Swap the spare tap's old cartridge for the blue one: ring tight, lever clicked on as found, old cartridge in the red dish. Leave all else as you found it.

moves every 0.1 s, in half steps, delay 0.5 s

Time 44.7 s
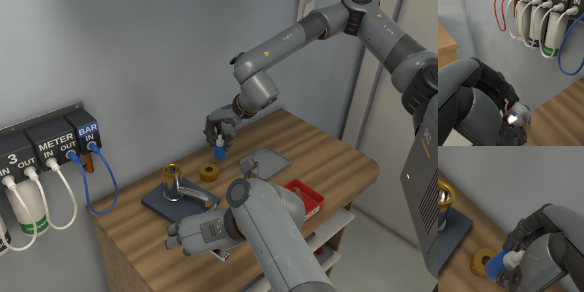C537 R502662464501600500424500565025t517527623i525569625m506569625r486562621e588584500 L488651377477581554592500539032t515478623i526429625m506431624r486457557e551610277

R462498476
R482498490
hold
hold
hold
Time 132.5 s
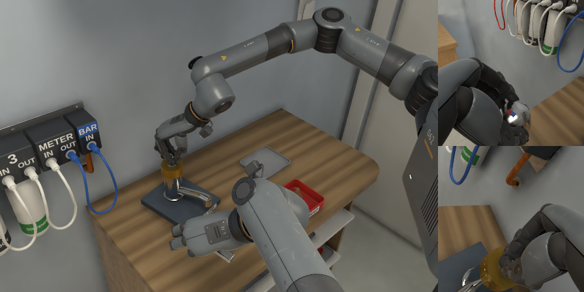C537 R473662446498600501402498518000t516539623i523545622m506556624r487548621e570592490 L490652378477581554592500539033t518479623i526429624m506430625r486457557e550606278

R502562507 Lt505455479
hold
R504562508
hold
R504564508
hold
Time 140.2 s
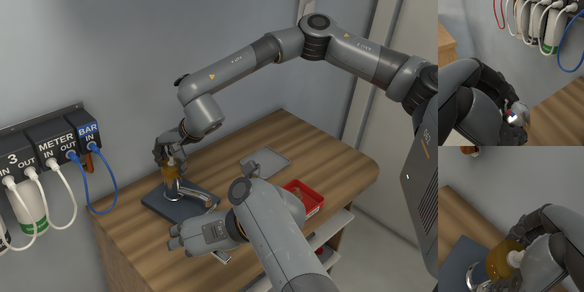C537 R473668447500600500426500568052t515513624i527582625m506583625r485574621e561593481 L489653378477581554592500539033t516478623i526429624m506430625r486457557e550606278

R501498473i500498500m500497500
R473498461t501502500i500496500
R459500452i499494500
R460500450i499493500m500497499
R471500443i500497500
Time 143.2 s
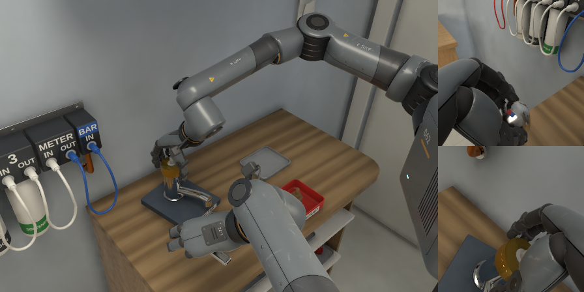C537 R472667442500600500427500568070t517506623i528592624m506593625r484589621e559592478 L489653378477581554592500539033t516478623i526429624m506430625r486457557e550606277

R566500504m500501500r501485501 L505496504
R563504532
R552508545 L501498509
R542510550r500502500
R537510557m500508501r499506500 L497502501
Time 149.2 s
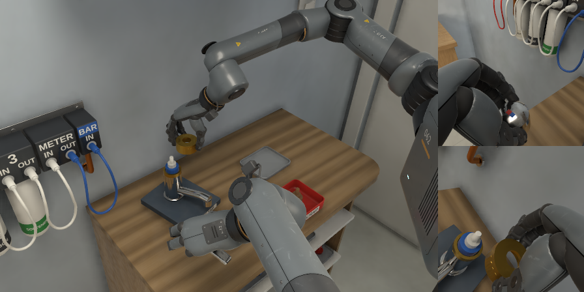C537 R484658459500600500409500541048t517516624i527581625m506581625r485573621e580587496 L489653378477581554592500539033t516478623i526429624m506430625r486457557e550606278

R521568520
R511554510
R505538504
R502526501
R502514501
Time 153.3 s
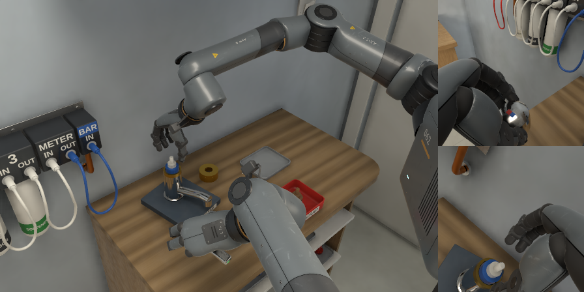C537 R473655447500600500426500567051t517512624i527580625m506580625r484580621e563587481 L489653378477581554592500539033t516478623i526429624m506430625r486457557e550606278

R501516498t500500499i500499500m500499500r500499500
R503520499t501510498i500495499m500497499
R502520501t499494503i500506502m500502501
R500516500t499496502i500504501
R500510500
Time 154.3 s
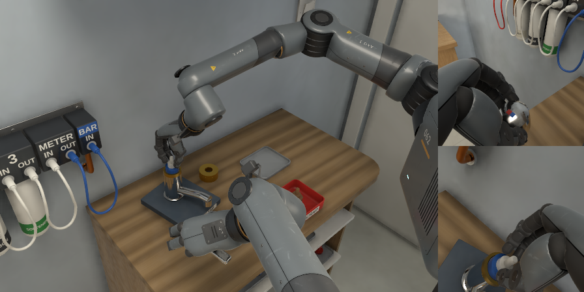C537 R473663447500600500426500567022t517528624i525566625m506566625r486567621e562590481 L489653378477581554592500539033t516478623i526429624m506430625r486457557e550606278

R500506500
Rt500505500i499494500m500495500r501494500
Rt500499500i500499500m500495500r501494500
Rt502517495i499490497m500495498
Rt504534485i498481492m500491496
R503504499t507546474i498475487m500488493
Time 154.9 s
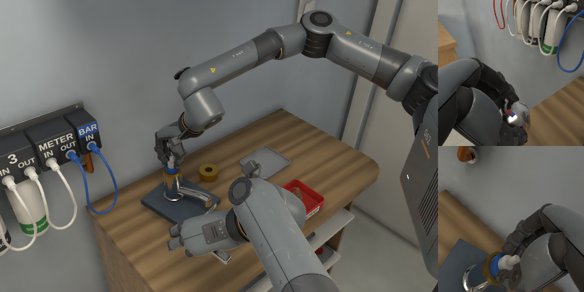C537 R473664447500600500426500567018t517529624i525564625m506564625r486564621e561591481 L489653378477581554592500539033t516478623i526429624m506430625r486457557e550606278

Rt507544475i498475488m500487493
Rt508543476i498474488m500485493r500499500
R501500503
R501498503
R499494502
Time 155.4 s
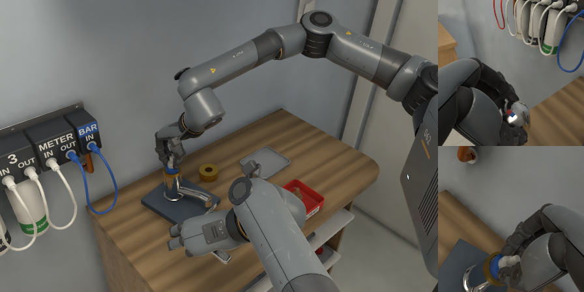C537 R473664447500600501426499567012t516532623i525561624m506561625r487557621e561591481 L489653378477581554592500539033t516478623i526429624m506430625r486457557e550606278

R499492502
hold
hold
R500490500
R502486501
R502482501t509541477i498472487m500483492
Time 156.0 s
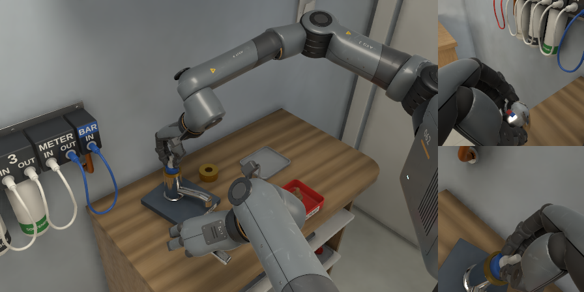C537 R473664447500600501426500567012t515534623i525562625m506563625r487556621e561591481 L489653378477581554592500539033t516478623i526429624m506430625r486457557e550606278

R500482500
L503498499
hold
hold
R502488501
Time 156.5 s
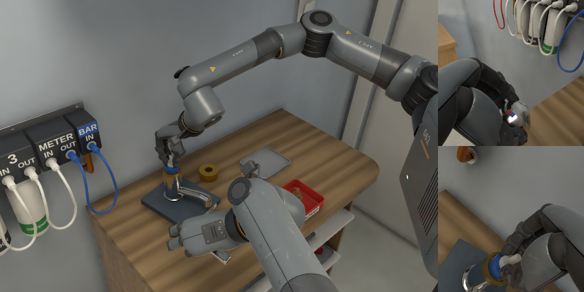C537 R473663447500600500426500568012t515535622i525562625m506563625r487556621e562591481 L489653378477581554592500539033t516478623i526429624m506430625r486457557e550606278

R503484499
R503484499
R502480501 Lt508455480m500524489
R502482501
Rt510540477m500482491
hold
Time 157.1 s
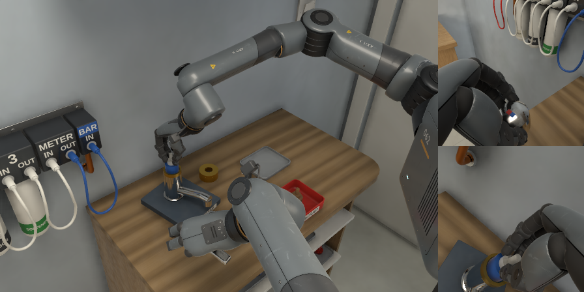C537 R473661447500600500426500567012t515534623i525562625m506563625r487556621e562590481 L489653378477581554592500539033t516478623i526429624m506430625r486457557e550606278

hold
hold
hold
R503494499
Lt504455480
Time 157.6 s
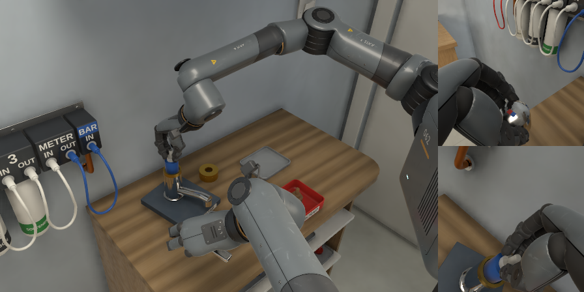C537 R473659447500600500426500567012t515534623i525562625m506563625r487556621e562589481 L489653378477581554592500539033t518478623i526429624m506431625r486457557e550606278

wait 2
R503488499
R503480499
R502476501
R502480501
R503488499
hold
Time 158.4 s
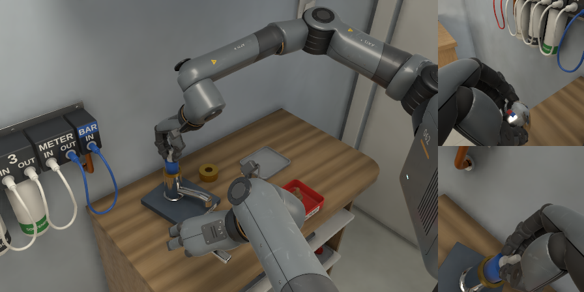C537 R473659447500600500426500567012t516534623i525562625m506563625r487556621e562589481 L489653378477581554592500539033t517478623i526429624m506430625r486457557e550606278

hold
hold
R502506501
R502512501
R500514500
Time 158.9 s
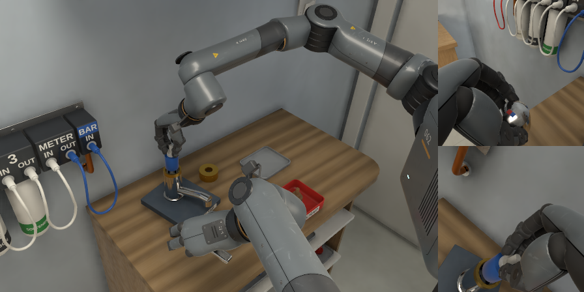C537 R473655447500600500426500567011t516534623i525562625m506563625r487556621e563587481 L489653378477581554592500539033t517478623i526429624m506430625r486457557e550606278

R500514500
R500516500
R502520501
R502528501
R502532501
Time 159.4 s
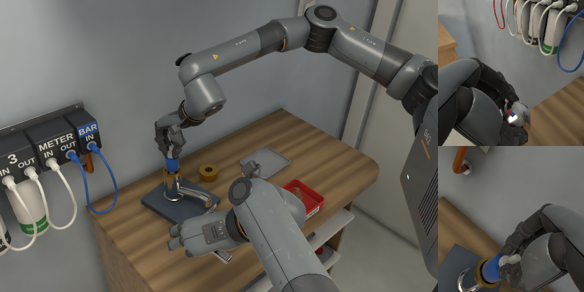C537 R473656447500600500426500567011t516534623i525562625m506563625r487556621e563588481 L489653378477581554592500539033t517478623i526429624m506430625r486457557e550606278

hold
hold
R502518501t509540478i498471486m500482491
hold
R502520501
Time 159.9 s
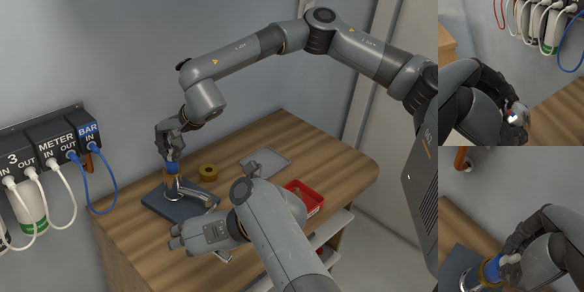C537 R473659447499600500426499567011t517534623i525562625m506562625r487556621e562589481 L489652378477581554592500539033t517478623i526429624m506430625r486457557e550606278

R502526501
R502532501
R504536501
R504536501499500497500
R504536501
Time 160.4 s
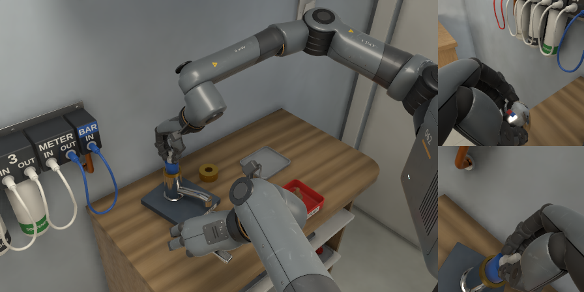C537 R473660447499600501426499567011t517534623i525562625m506562624r487556621e562590481 L489653378477581554592500539033t517478623i526429624m506430625r486457557e550606278

R503536503
Rt505542476i498473487m500486494
hold
R501532503
hold
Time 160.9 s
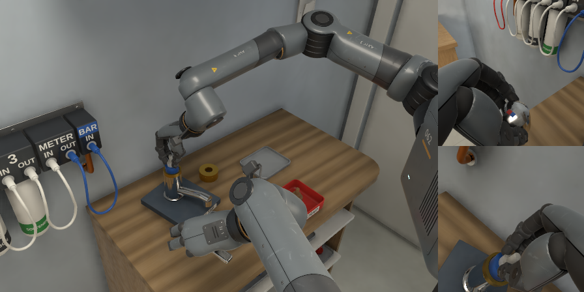C537 R473663447499600500426499567011t518534623i525562625m506562624r487556621e562591481 L489652378477581554592500539033t517478623i526429624m506430625r486457557e550606278

hold
R503532503
R505534504
R504538506
R504544506e496510499
R504548506e494514498
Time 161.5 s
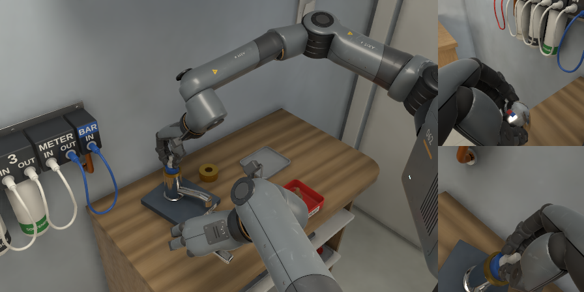C537 R473664447498600501426498568011t517535623i525562625m506562624r487556621e561592481 L490652378477581554592500539033t517478623i526429624m506430625r486457557e550606278

R504552506e497516501
Re496520501
hold
Lt504455480
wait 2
R504554506
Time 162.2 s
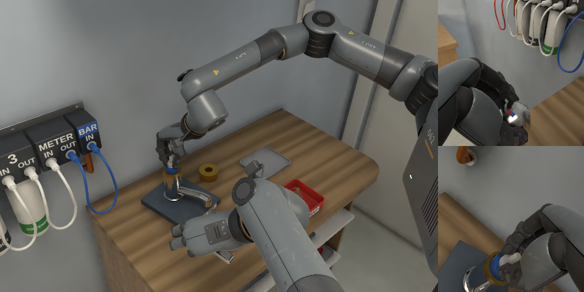C537 R473664447496600501426497568011t517534623i525562625m506562624r487556621e561591481 L490652378476581554592500539033t517478623i526429624m506430625r486457557e550606278

R506556506
R506558506
R506560506
Lt508456481i498525491
hold
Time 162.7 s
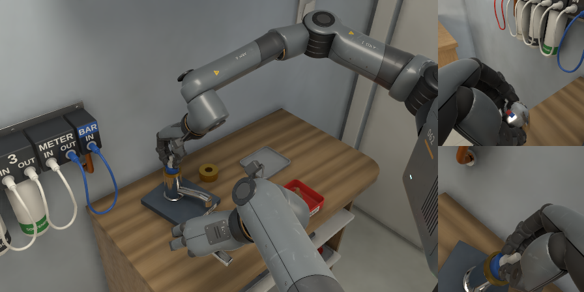C537 R473664447496600501426497568011t517534623i525562625m506562624r487556621e561591481 L490652378476581554592500539032t515478623i526429624m506430625r486457557e550606278

hold
R504550506
R502540505
R502532505
R501522504
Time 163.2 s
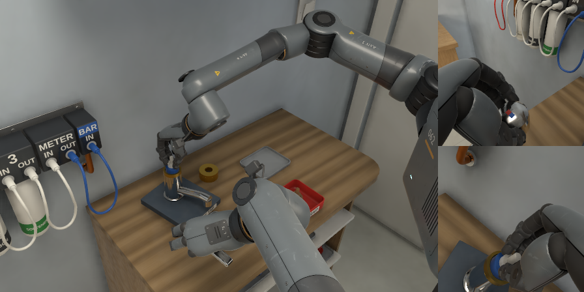C537 R473664447495600501426496568011t517534623i525562624m506562624r487556621e562591481 L490652378476580554592500539033t514478623i526429624m506430625r486457557e550606278

R499514502
R499506502
hold
R499506502
hold
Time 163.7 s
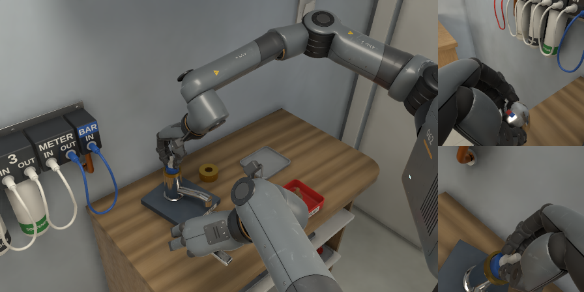C537 R473664447497600501426497568011t517535623i525562624m506563624r487556621e562591481 L489652378477581554592500539033t515478623i526429624m506430625r486457557e550606278

hold
R501510503t505532484i498479491m500488495 Lt508456480
R501508503t501512496i499493498m500496499
Rt500499500i500501500m500501500r500501500
Rt500499500i500501500r500502500
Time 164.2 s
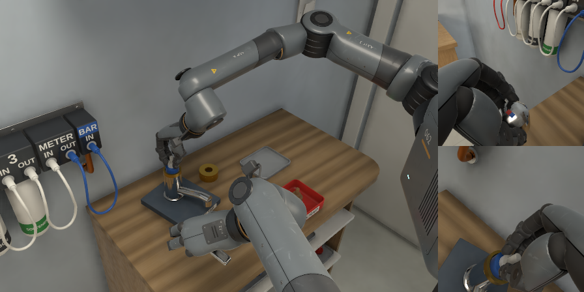C537 R473664447499600500426499568011t516535622i525562625m506563625r487556621e562591481 L489652378477581554592500539033t515478623i526429624m506430625r486457557e550606278

Rt500499500i500501500m500502500r500503500
R502506501t500499499i500502500m500503500r500503500
R502498501t500494500i501506500m500507500r499507500
R502486501t500487500i501513500m500513500r499513500
R500470500t500484501i502517500m500515500r498517500
R500460500t500483501i502516500m500516500r498519500
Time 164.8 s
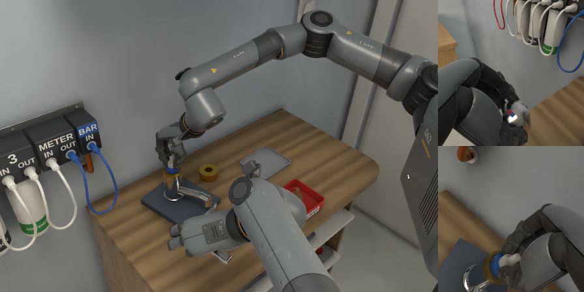C537 R473664447499600500426499567015t517532623i525564625m506564624r487557621e562591481 L489652378477581554592500539033t517478623i526429624m506430625r486457557e550606278

R500462500t500488500i501509500m500509500r499514500
R502472501t500493500i500503500
hold
R500496500
hold
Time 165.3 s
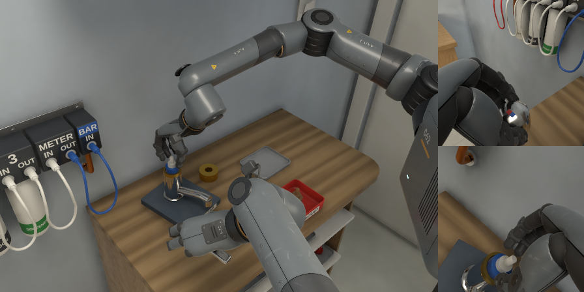C537 R473661447500600500426500567041t517520623i526577625m506577624r485572621e562590481 L489653378477581554592500539033t517478623i526429624m506430625r486457557e550606278

hold
R500500500
hold
R497502501
hold
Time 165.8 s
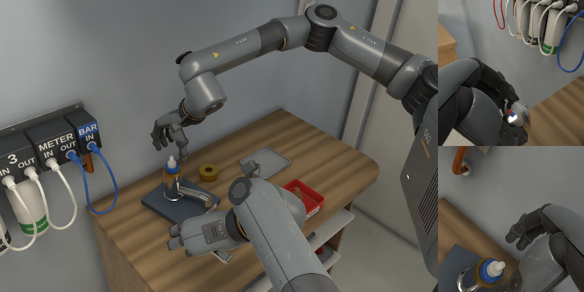C537 R473655447500600500426500567061t517508624i527586625m506586624r484585621e563587482 L489653378477581554592500539033t517478623i526429624m506430625r486457557e550606278

R500500500
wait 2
R507496509500498500500t500498500i500502500m500502500r500503500
R519494519500496500500
R534498535500490500500
R547508552500486500500
R554530559500484500500e562496553
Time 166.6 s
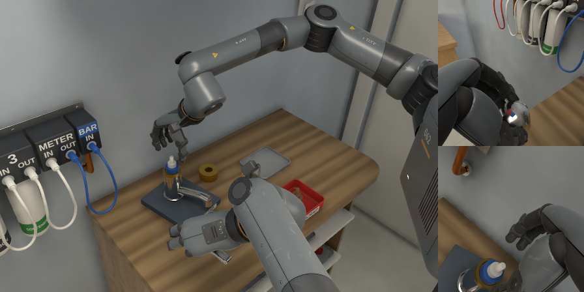C537 R473655447500600500426500567061t517508624i527586625m506586624r484585621e563588482 L489653378477581554592500539033t517478623i526429624m506430625r486457557e550606278

R552552558500482500500
R547570552500480500500
R544582549500480500500
R540580543498482499500
R537574540498484499500
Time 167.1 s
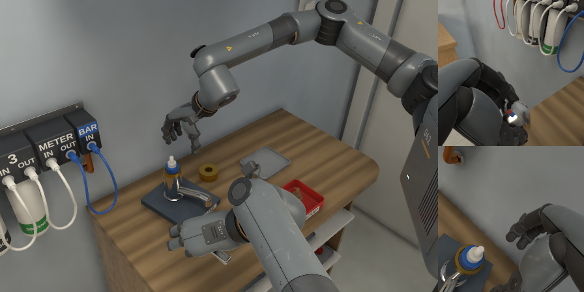C537 R481656456500600500421499561065t517506624i527587625m506588624r484588621e571586490 L489653378477581554592500539033t517478623i526429624m506430625r486457557e550606278

R529556531500488500500
R519536519500492500500
R508518507500496500500
R501504503
hold
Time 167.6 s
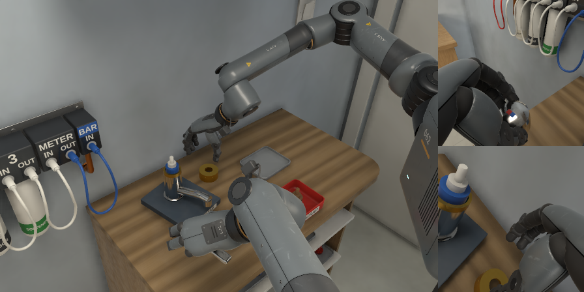C537 R493676469500600500411500546065t517506624i527587625m506588624r484588621e585591500 L489653378477581554592500539033t517478623i526429624m506430625r486457557e550606278

hold
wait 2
R501508498t500501500i500499500m500499500r500499500
R501520498
R502532501
R502540501
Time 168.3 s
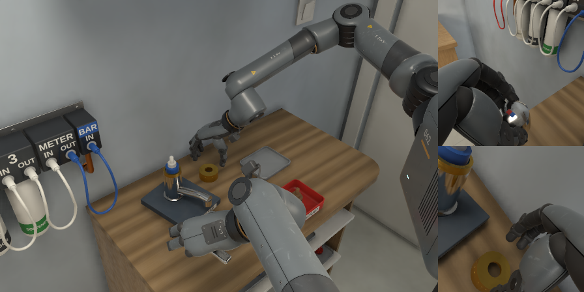C537 R497682473500600500409500541065t517506624i527587625m506588624r484588621e589593503 L489653378477581554592500539033t517478623i526429624m506430625r486457557e550606278

R502542501
R500536500
R501524498
R500514500
hold
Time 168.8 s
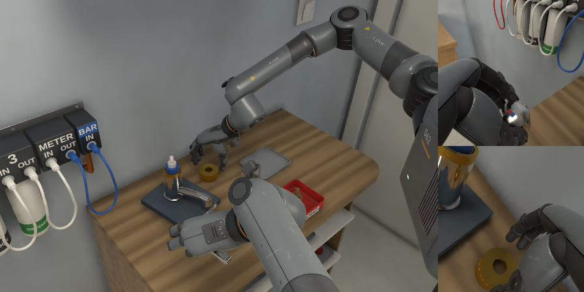C537 R497688473500600500409500541064t517507624i527587625m506587624r484587621e587595502 L489653378477581554592500539033t517478623i526429624m506430625r486457557e550606278

hold
hold
Rt500506500i499494500m500494500r500495500
Rt500511500i499489500m500489500r501489500
Rt500512500i499488500m500488500r501488500
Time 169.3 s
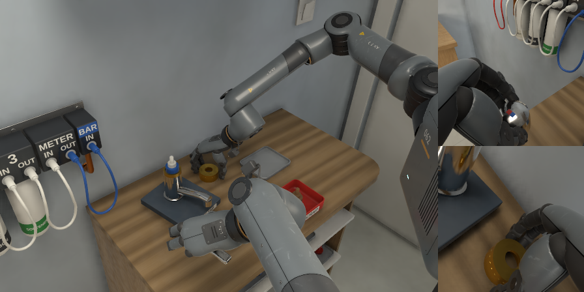C537 R497695473500600500409500541064t517507624i527587625m506587624r484587621e585598502 L489653378477581554592500539033t517478623i526429624m506430625r486457557e550606278

Rt500502500i500499500m500501500r500495500
Rt502521497i499491499m500498499
Rt504539489i499481496m500492497
Rt505547484i498473494m500486497
Rt505544485i498472493m500486496
Rt507545483i497468491m500481495r500496500
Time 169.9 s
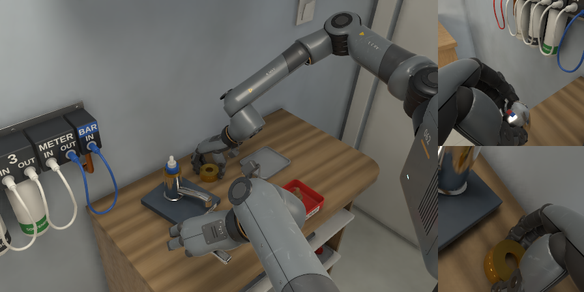C537 R497695473500600500409500541051t516512624i526579625m506579625r485576621e585599502 L489653378477581554592500539033t517478623i526429624m506430625r486457557e550606278

R500496500i497468492
R500486500
R499472497e503482499
R494454494500498500500t509544484i497470493m500482496
R487434487500494500500t509543485i498471493
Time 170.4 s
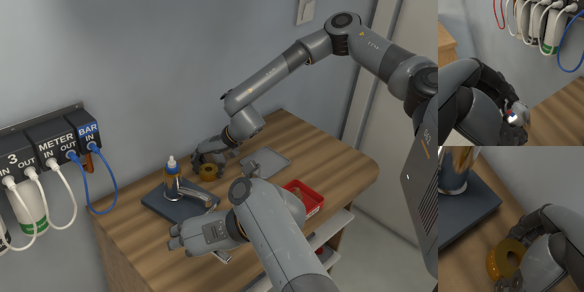C537 R497695473500600500409500541048t514517623i527581625m506582624r485577621e585599502 L489653378477581554592500539033t517478623i526429624m506430625r486457557e550606278

R479420480500492500500t508541486m500483496
R473414474500488500500i498472493
R468412470500486500500t506540487i498473494m500484496
R466414469500486500500t506539487
R461416465500488500500
